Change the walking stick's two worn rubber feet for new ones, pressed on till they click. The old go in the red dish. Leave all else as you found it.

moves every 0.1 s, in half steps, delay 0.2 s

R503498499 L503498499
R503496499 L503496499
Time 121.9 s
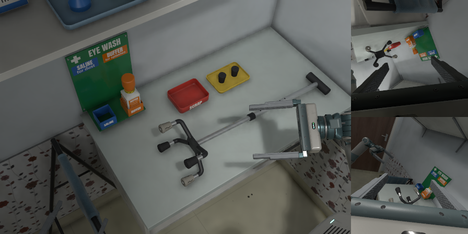C555 R554725396401517504498467594128e658781427 L435765354524516596407474527128e454825259

R503490499e500494500 L503488499e499490502
R503480499e501484498 L503478499e499480502
R503468497e501472498 L503466499e500468500
R503458497e501462498 L503458499e502458501
R503448499e500452500 L503448499e500450500
R503438499e497442501 L503438499e495442502
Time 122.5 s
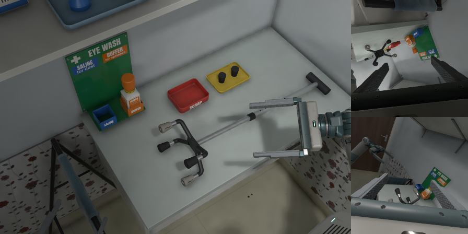C555 R554721396401517504498467594128e658777427 L435762354524516596407474527128e453821259

R503432499e497436503 L503432499e491438501
R503436499e497442501 L503436499e493440502
R503440499e497444501 L503438499e496442500
R503444499e498448499 L503442499e497446501
R503446499e500452500 L503446499e499448502
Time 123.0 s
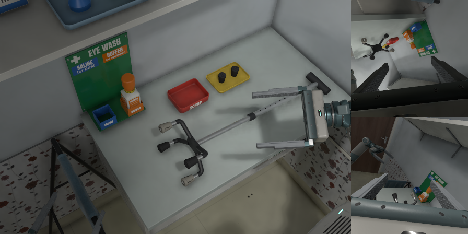C555 R554708396402517504498467594128e657763428 L435749354524516596407474528128e452808259

R503450499e501456498 L503450499e502452501
R503448499e501454498 L503448499e501450503
R503446499e501450498 L503444499e499446502
R503446497e501450498 L503444499e499446502
R503446497e501450498 L503444499e500446500
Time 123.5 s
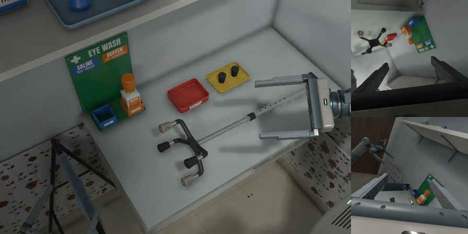C555 R554698396401517504498467594128e657755428 L435739354524516596407474528128e453799259

R504444500e500450500 L503444499e500446500
R504446500e501452498 L503446499e500448500
R503446499e500450500 L503446497e499448502
R503448499e501454498 L503448497e501450503
R503444499e500450500 L503444499e499446502
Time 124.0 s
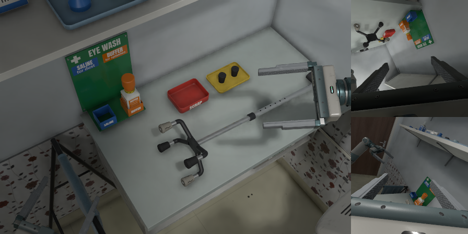C555 R554686396401517504498467594128e657743428 L435727355524516596407474527128e453787259

R503446499e501450498 L503444499e499446502
R503444497e500448500 L503442499e497444501
R503446497e500450500 L503444499e499446502
R503446497e501452498 L503444499e499448502
R503446499e500450500 L503444499e499446502
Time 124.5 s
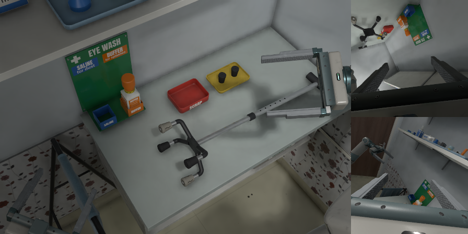C555 R554674396401517504498467594128e657729428 L435714354524516596407474528128e452774259

R503446499e500452500 L503446499e499448502
R504448500e501454498 L503448499e502450501
R504456500e502460494 L503456499e506454500
R503464497e504470495 L503464497e508462501
R503476497e501482496 L503476497e506474502
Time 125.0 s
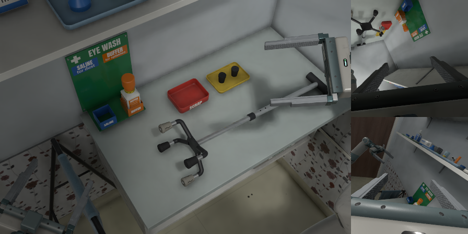C555 R554663396401517504498467594128e657718428 L435703355524516596407474527128e453763259

hold
R503494499
hold
hold
hold
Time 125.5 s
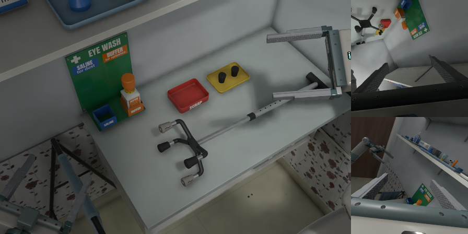C555 R554659396402517504498467594128e658716427 L435700354524516596407474528128e454760259

hold
L503496499 B504500496
B515501485
B529501471
B540501460
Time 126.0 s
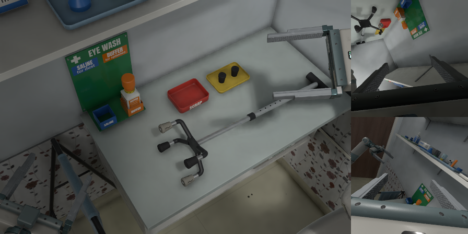C555 R555659397402517506500467594128e659716428 L435699358526516595408474529128e452760263

B547500454
B548500453
B544501456
B534501464
B522500477
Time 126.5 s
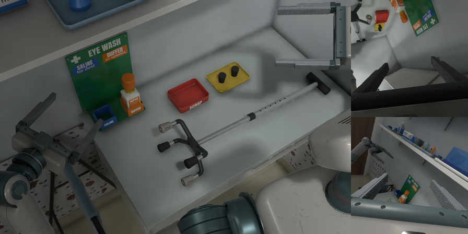C555 R563660424404517520514468594128e670716435 L439700403540516590413475543128e443759299

B508500491
hold
hold
hold
hold
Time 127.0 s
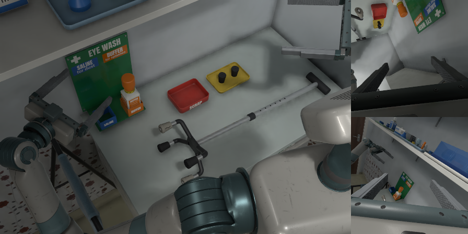C555 R568659429405517525519467592128e676715438 L443699416545516588416474547128e440760319

hold
hold
hold
hold
hold
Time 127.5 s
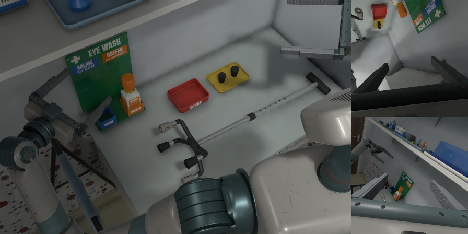C555 R568659431405517525519467593128e676716438 L442700417545516588416474547128e440759319

hold
R502502501500500500496 L504500500500500500496
R500518506501498496500 L511512493499502502500
R498538512503498491491 L521530489499504504488
R495570524504496482500 L537554482499506508500
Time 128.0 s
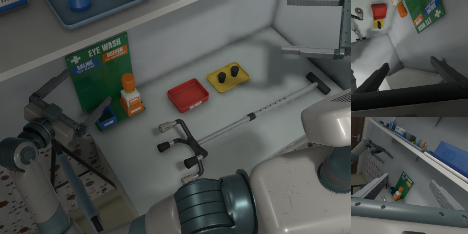C555 R568660431405517525518467593124e676716438 L443700417545516588416474548124e440760319

R494598534507494475490 L549576477498510510490
R493618538507492470500 L557592472497512514500e560550469
R491626535507492469491 L562598472495512513490e566550467
R493628531507492469500 L562600470495512513500e566546465
R494630528509492469491 L562600470495514513490e568542461
